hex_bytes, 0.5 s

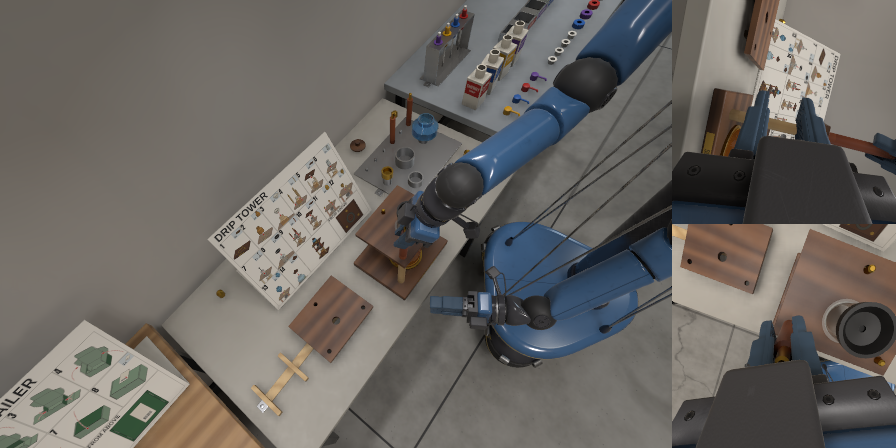R 56 720 367, -38 92 6, 16 0 99, 18. L 132 887 266, -98 13 16, -13 -99 2, 30. Base. Camera 988, -11 86 49, 99 12 0

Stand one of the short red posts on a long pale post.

7FD8028017FA7FF80EAC2800800800800800800AF0800800800
